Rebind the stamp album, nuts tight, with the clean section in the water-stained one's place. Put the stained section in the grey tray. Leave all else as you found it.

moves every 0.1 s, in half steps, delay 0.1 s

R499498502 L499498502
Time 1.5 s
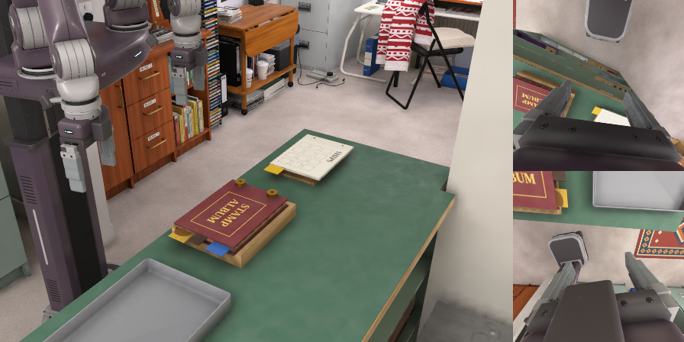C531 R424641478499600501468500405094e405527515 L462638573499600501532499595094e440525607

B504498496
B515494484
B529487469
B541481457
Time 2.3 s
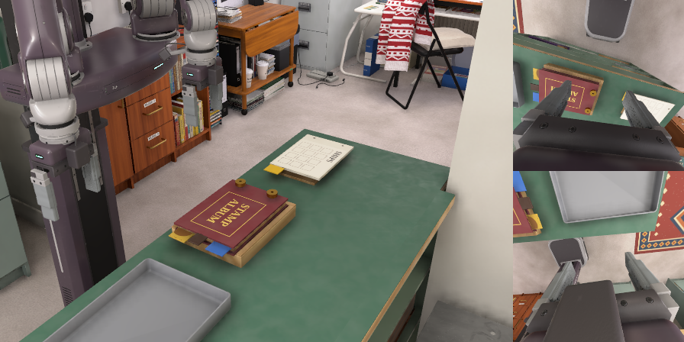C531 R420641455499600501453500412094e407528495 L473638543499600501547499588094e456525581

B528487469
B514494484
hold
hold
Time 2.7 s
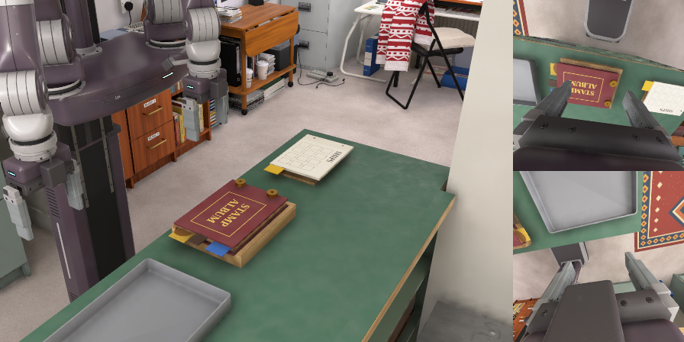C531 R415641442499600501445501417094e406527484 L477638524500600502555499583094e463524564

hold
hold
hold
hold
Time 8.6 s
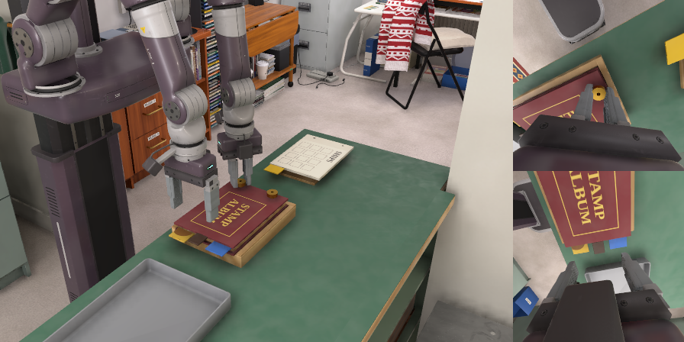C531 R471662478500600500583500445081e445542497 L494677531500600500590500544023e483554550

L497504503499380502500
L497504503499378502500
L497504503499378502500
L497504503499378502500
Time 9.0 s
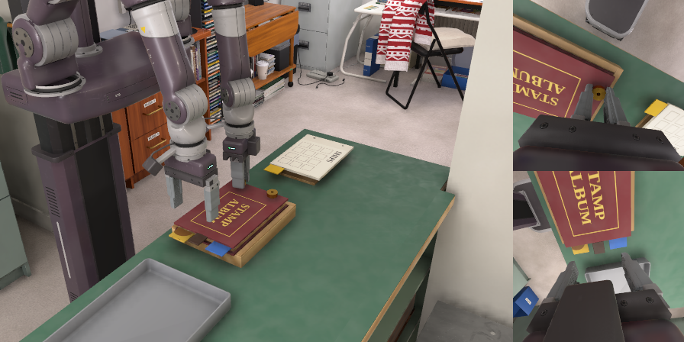C531 R471662478500600500583500445081e445542497 L494677531500600500533500594023e483554550

L497504503499380502500
L496504501501380502500
L496504501500380500500
L496504501498380501500
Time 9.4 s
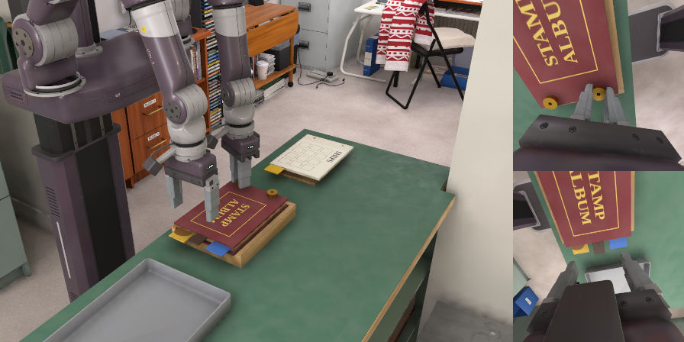C531 R471662478500600500583500445081e445542497 L494677532500600500437500578023e483554550

L496504501498382501500
Re498500501 L496504501498394501500e504502493
L496504501498414501500
L498504501500438500500
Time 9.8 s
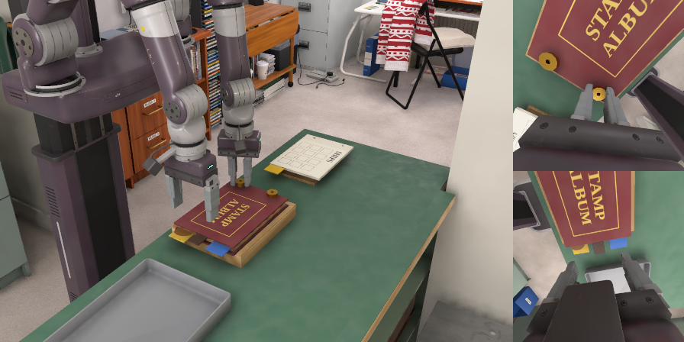C531 R471662478500600500583500445081e445543497 L494677532500600500400500505023e483553550

L498504501500458500515
L498504501500476500500
hold
hold
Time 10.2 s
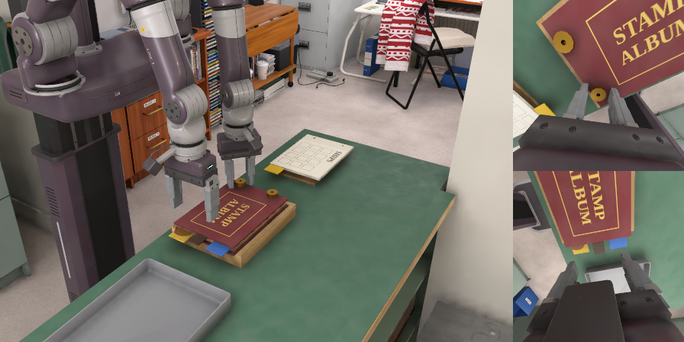C531 R471662478500600500583500445081e445543497 L494677532500600500404500473038e483554549

L499498502498508501500
L499498502500550500500
L499498502500594500500
L499498502500614500500
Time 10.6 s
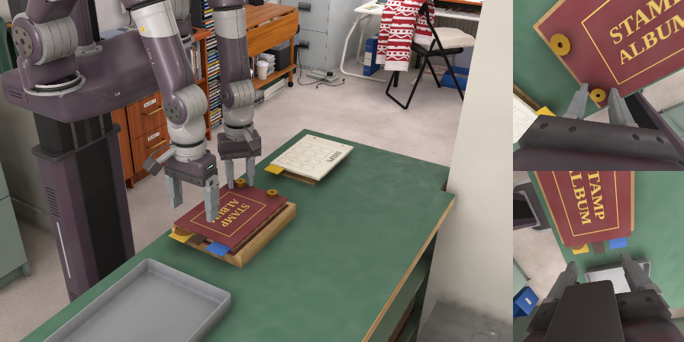C531 R471662478500600500583500445081e445542497 L494678531500600500401500486038e483554549

L499498502500618500500
L499498502499618498500
L499498502499618498500
L499498502500620500500
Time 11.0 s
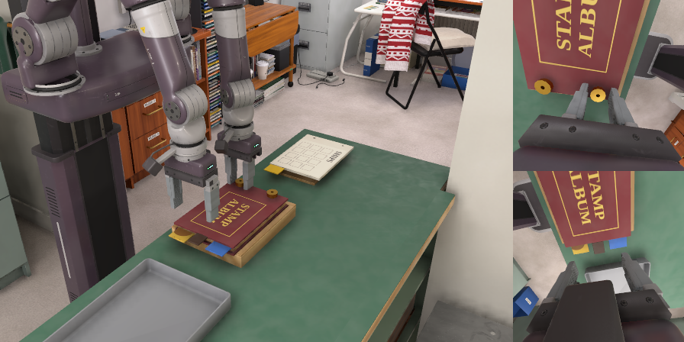C531 R471662478500600500583500445081e445543497 L494678532500600500425500566038e483554550

L500498500500620500500
L500500500500618500500
L499500502501618498500
L499498502501618498500
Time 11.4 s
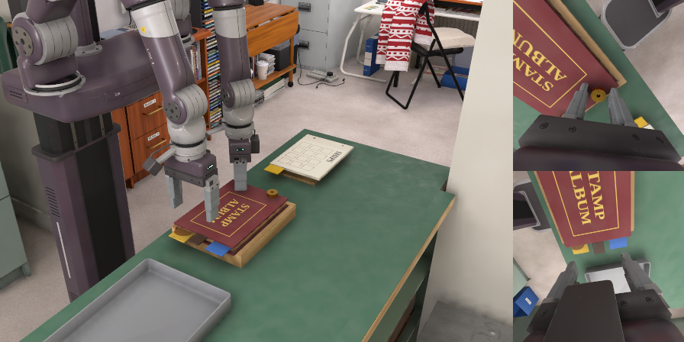C531 R471662478500600500583500445081e445543497 L494678531500600500504500600038e483554550

L499498502500620500500
L499498502500618500500
L499500502500618500500
L499500502499618498500
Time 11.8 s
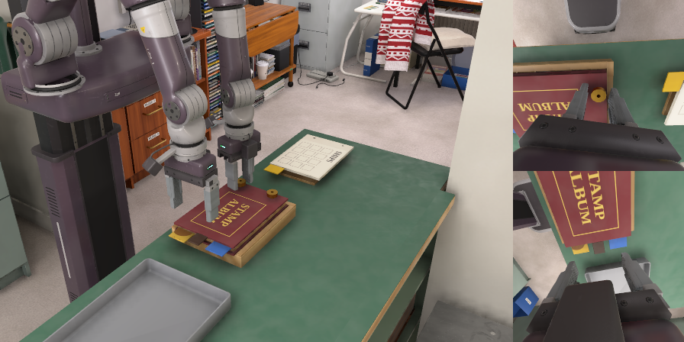C531 R471662478500600500583500445081e445543497 L494678532500600500580501560038e483554550

L499498502499618498500
L499498502501620498500
L501498502502620499500
L501498502500618500500
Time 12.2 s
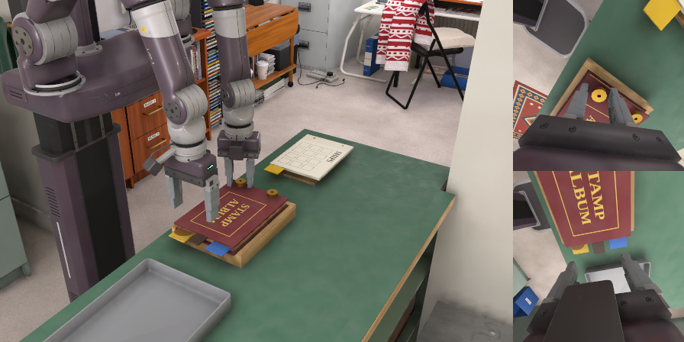C531 R471662478500600500583500445081e445543497 L494678532500600500597500476038e483554550

L499498502500618500500
L499498502499618498500
L498498501499618498500
L498500501499620498500
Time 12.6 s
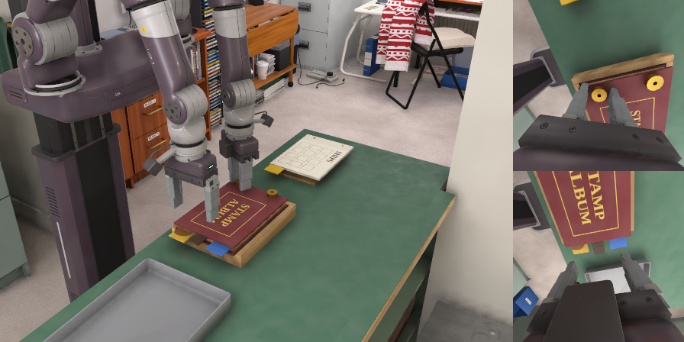C531 R471662478500600500583500445081e445543497 L494678532499600500543500410038e483554550

L499500502499620498500
L501498502500618500500
L501498502500610500462
L499498502499570498500
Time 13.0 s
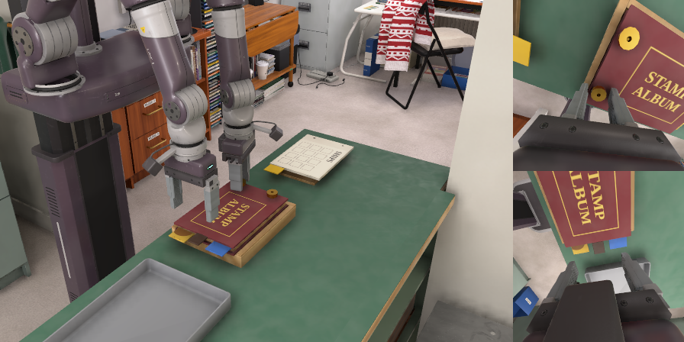C531 R471662478500600500583500445081e445543497 L494678532500600500457500410038e483554550

L499498502
hold
hold
hold
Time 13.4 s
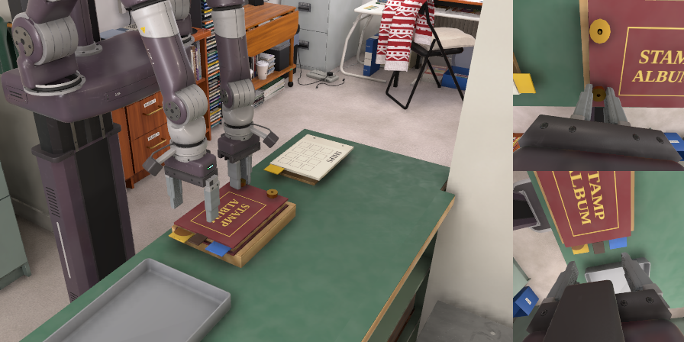C531 R471662478500600500583500445081e445543497 L494678532500600500431500427024e482554551

L499498502501452502500
L499498502501402502500
L499498502500382500500
L499498502500382500500
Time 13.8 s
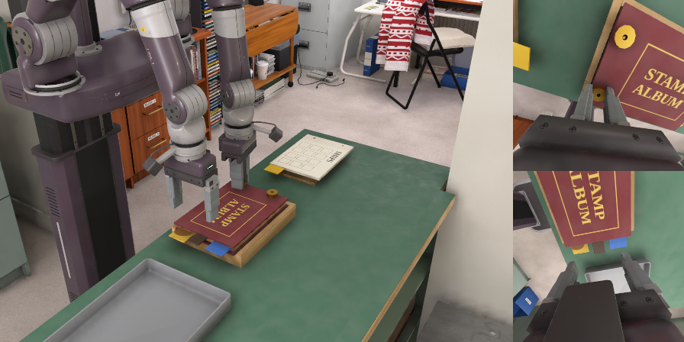C531 R471662478500600500583500445081e445543497 L494678532500600500471500404023e482554551

L499498502498382501500
L499498502498380501500
L499498502499380502500
L499498502499382502500
